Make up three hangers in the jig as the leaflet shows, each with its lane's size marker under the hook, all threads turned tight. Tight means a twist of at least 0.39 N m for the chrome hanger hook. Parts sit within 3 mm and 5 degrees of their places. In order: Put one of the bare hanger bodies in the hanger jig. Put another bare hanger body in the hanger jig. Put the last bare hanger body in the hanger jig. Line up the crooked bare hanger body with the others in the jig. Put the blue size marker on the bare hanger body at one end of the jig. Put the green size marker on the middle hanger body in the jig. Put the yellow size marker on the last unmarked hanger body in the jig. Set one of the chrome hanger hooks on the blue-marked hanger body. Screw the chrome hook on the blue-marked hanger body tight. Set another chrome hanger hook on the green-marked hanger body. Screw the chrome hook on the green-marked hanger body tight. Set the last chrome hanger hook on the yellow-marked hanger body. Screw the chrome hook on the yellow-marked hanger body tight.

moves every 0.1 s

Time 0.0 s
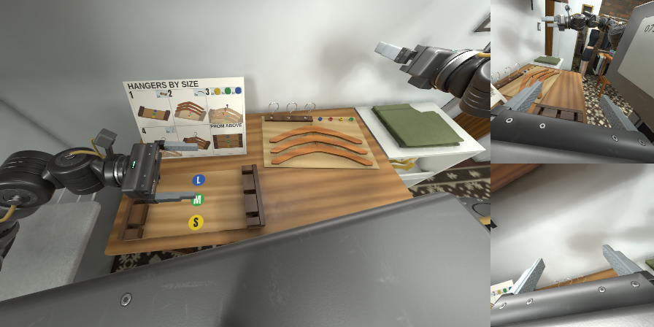C557 R595549367486517598598515511110e655529259 L473580298598515512511505401110e359596255

hold
R500503504499499501500 L495499496500502500500
R501508511497498503500 L486496491499504500500
R501511515496497504500 L476494485499505499500
R501511514496498504500 L468491479500506498500
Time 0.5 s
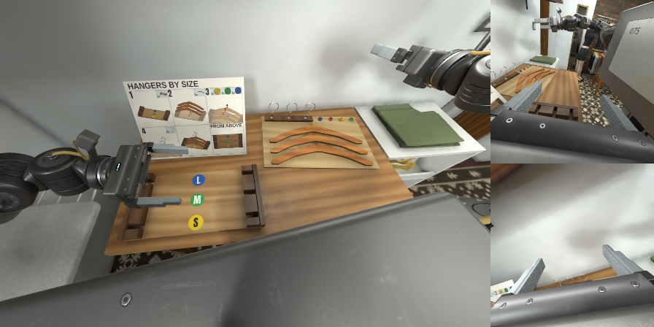C557 R595552372482520596597520513110e655531261 L466578293599514506506504400110e355592249

R501507509 L470492479501505498500
R501502503499500501500 L477493484502503498500
L487496491
L496498497
hold
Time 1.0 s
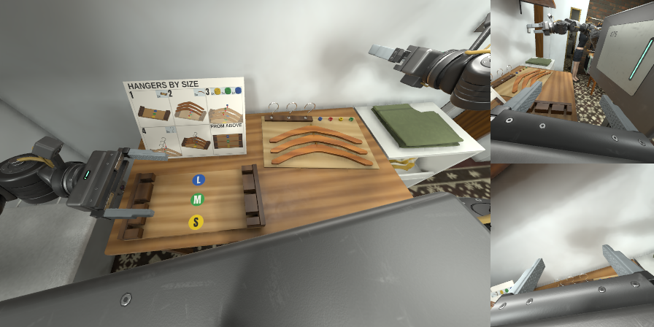C557 R595553373482522596597522513110e656532263 L457576288599512503502506400110e349584236

hold
hold
B500500502
B500500509
B499500518
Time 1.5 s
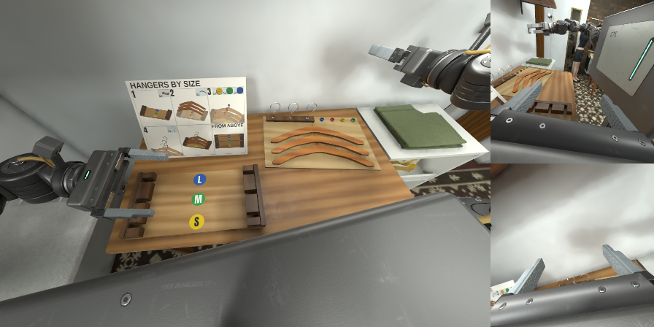C557 R595553373482522596597522513110e656532262 L457576288599512503502506400110e349585238

B499500526
R498500500 L499500499 B499500534
B499500542
R498500501 B498500550
L499500500 B498500557
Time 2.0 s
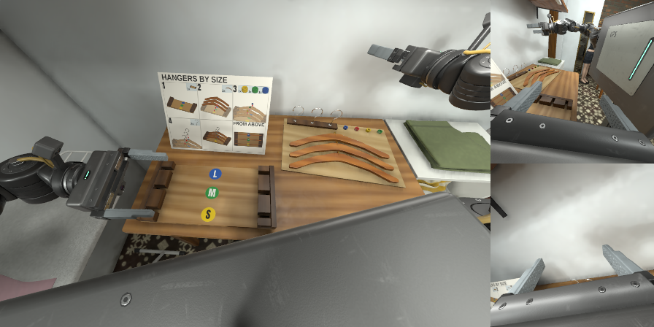C557 R595554374482522596597522514110e656532260 L457576288599512503502506400110e349584240

L499500499 B498500562
B497500568
B497500572
B498500575
R499499500 B498500577
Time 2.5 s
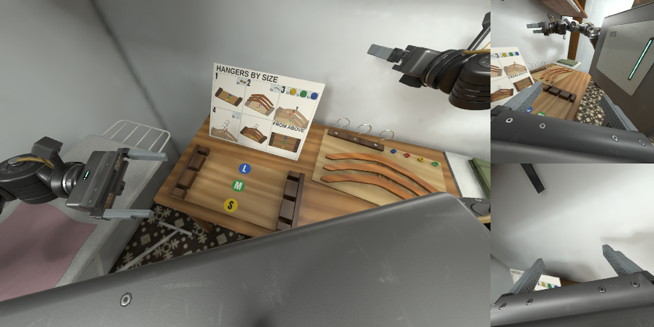C557 R595553374482522596597522513110e657533260 L457576288599512503502506400110e349584241

R499500501500499500500 B497500580
B497500582
B497500581
B497500580
B497500577
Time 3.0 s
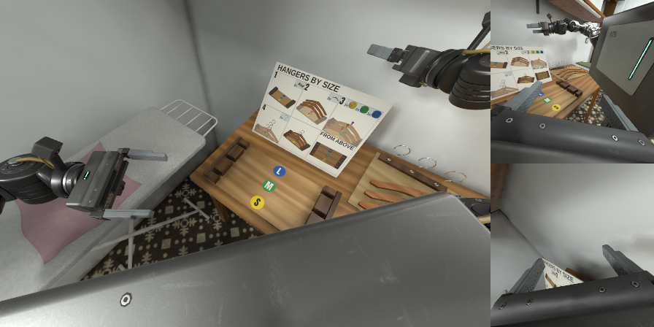C557 R595553374481522596597522514110e657533259 L457576288599512503502506400110e349584241

L500500500 B497500576
B497500572
B498500567
B498500562
R501500499 B498500555
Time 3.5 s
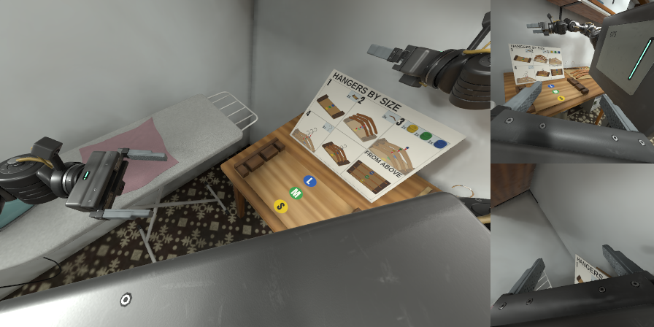C557 R595553374481522596597522514110e657533260 L457576287599512503502506400110e349584239

L501500500 B498500550
B498500541
B499500533
R501500500 L501500500 B499500525
R501500500500501500500 L501500501 B499500517
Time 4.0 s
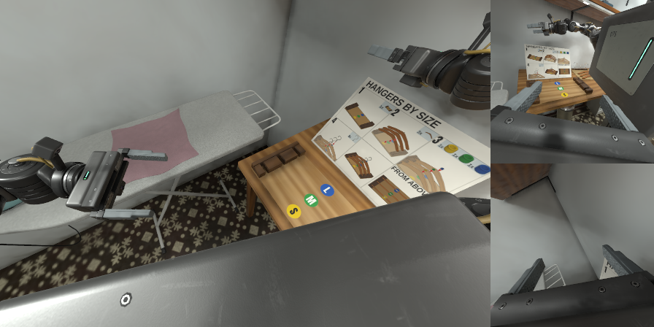C557 R595553374481522596597522514110e656532262 L457576288599512503502506400110e349584237

R502500499 B500500509
B498500499
B491500486
B481501472
R503498496 L502499497 B473501459
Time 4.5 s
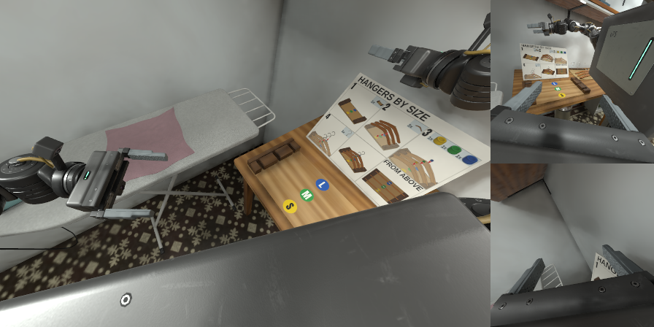C557 R595554373482522596597522513110e655532266 L457576287599512503502505400110e349584234

R504498494 L503498496 B466502450
B459502441
B455503434
R499499498 L500500499 B452503428
B450503427
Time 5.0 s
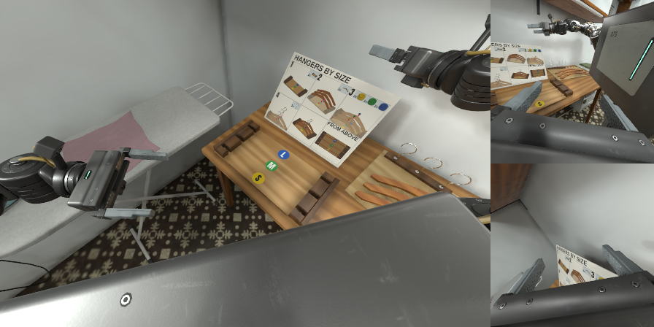C557 R596554373482522596597522513110e654532269 L458576288599512503502506400110e348585235

L500500499500501500500 B450503428
B453503430
L498500501 B457503435
B463502445
B470502457
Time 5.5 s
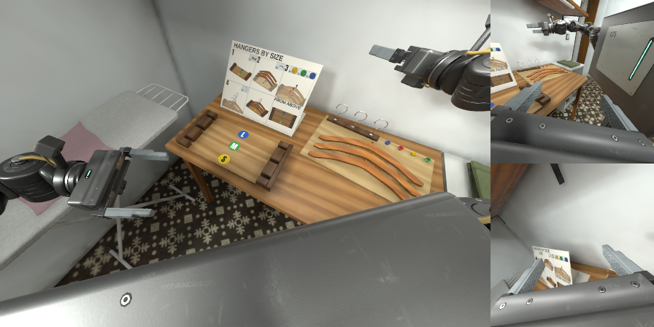C557 R596553373482521596597522514110e654532267 L458576288599512502501506400110e348585237

R498500503 B478501468
B487501481
R498501503 L498501502500499500500
R497502504
hold
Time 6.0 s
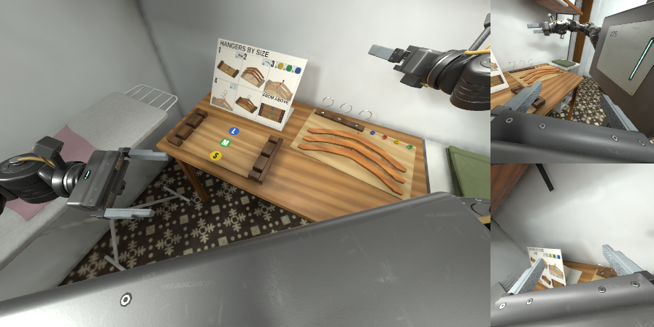C557 R595554373482522596597522513110e656532263 L457576288599512503502506400110e349585236

L500500499
hold
hold
hold
hold
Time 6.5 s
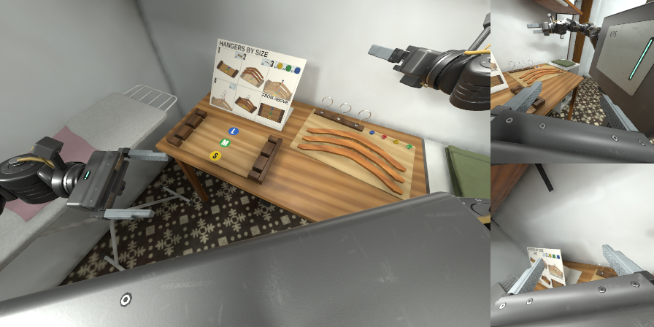C557 R595554373482522596597522513110e656532263 L457576288599512503502506400110e349584236

R500499500 L500499500
R500493499e500493500 L500493499e500493500
R500485499e500485500 L500485499e500485500
R500478500e500480500 L500478500e500479501
R500475500e500479500 L500476500e500478501
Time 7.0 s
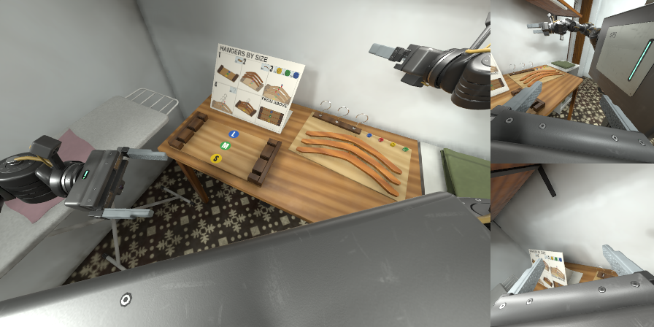C557 R595553373482521596597522513110e655533263 L457575288599512503502506400110e348585237

R500476500e500478500 L500476500e500478501
R500481500e500479500 L500481500e500480499
R500489500e500485501 L500489500e500486498
L500497500
hold
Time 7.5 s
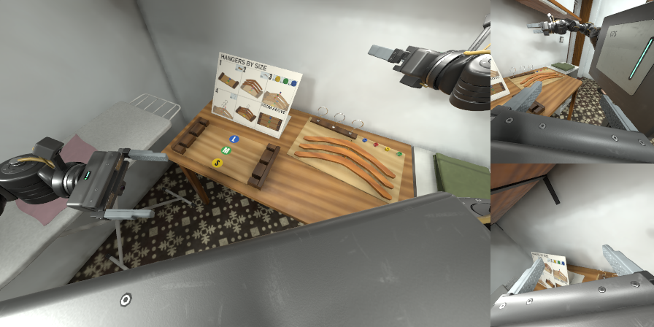C557 R595554373482522596597522513110e656532263 L457576288599512503502506400110e349584236

hold
hold
R500501500500500500460
R502506501498502502460
R505512503495504505460
R507520506492507507460
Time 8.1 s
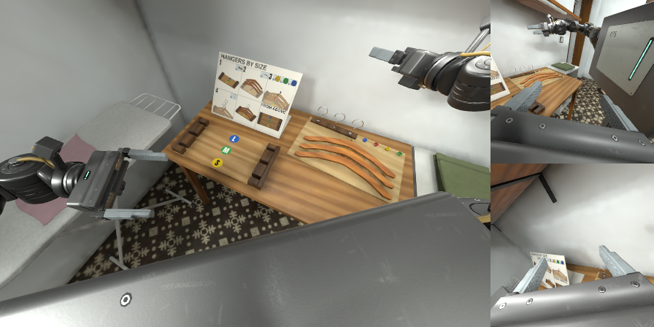C557 R596556374484524596596525510090e655533265 L457576288599512503502506400110e349584237

R509525507490509509460
R510529507489510511468
R511529507488510511500
R510530506487511511500
R510528506487511511500
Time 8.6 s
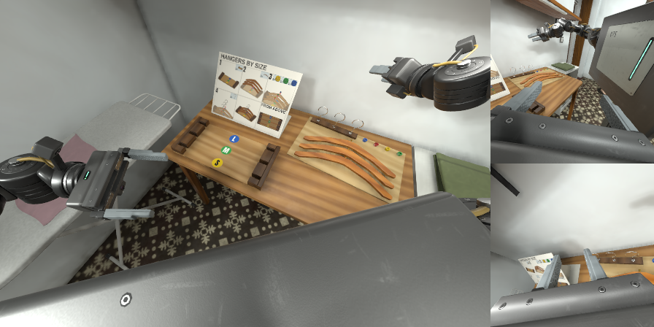C557 R601571378494542591589543486044e655538275 L457576288599512503502506400110e349584236

R509528506488511511500
R509527506488510511500
R508528505487510511500
R508526504487511510500
R507525504487511510500
